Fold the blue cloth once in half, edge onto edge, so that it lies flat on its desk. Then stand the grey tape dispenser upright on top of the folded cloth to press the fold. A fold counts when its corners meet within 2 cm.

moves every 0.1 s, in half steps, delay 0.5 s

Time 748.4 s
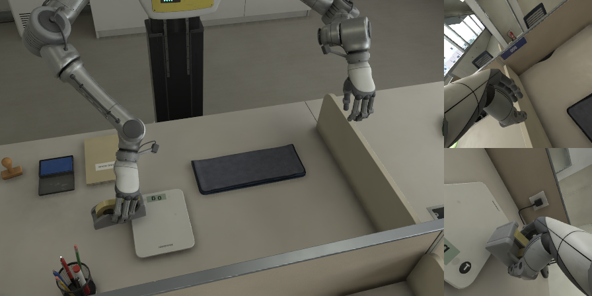C546 R446754437462590480530491405052t513516634i525584635m507586635r489588631e397650498 L606707492500600500475500597030t515473634i525427635m506426636r489426631e615687600

R595494559t503537490
R593494559t503537490
R593496559500502500500t503537490
R593496561t503537490
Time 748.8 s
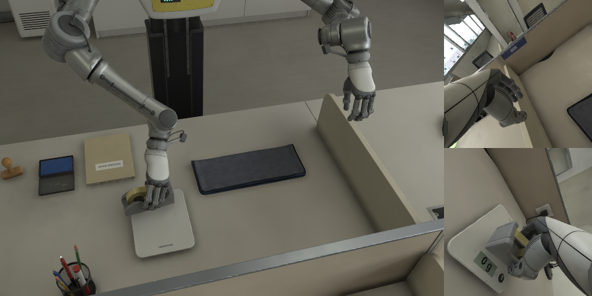C546 R464754447462590480529491405052t513516634i525584635m507586635r489588631e410652496 L606707492500600500475500597030t515473634i525427635m506426636r489426631e615687600

R595496561t503537490
R595494559t503537490
R593494559t503537490
R593494559t503537490e586530531
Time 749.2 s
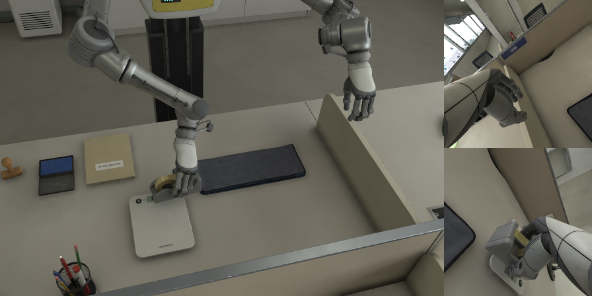C546 R486754461462590481528491404052t513516634i525584635m507586635r489588631e426655497 L607707493500600500475500597030t515473634i525427635m506426636r489426631e615687600

R593494561500502500500t503537490
R593494561t503537490
R593494559t503537490
R591498559t503537490
